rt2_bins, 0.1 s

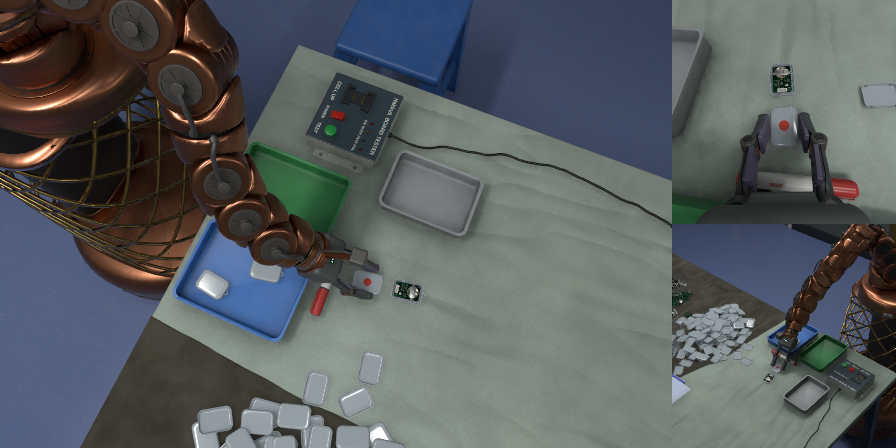R 687 -109 21, 68 11 -72, 16 -99 0, 37. Camera 722 -302 910, -13 28 -95, 92 40 -1

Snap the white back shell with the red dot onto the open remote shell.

0 132 129 133 128 128 128 176
